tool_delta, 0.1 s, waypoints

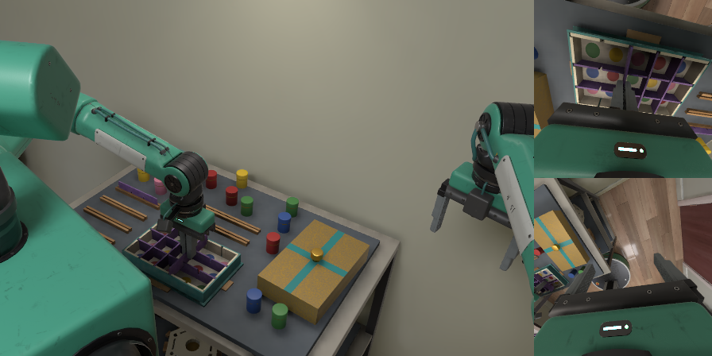R 355 542 611, 0 100 0, 72 0 -70, 110. L -131 793 827, 0 100 0, -86 0 51, 2. Base. Camera 858, 3 58 82, 100 -5 0

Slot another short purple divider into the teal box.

R500500500 L500500522500500500498 B500500500
